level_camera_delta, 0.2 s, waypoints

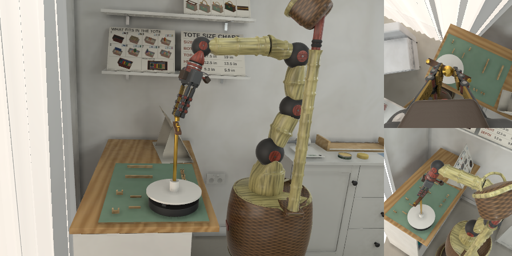R -41 286 1340, -29 94 -20, -56 0 83, 28. Camera 714, 1 26 97, 100 -5 0

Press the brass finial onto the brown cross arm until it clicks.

R499505501500500500491
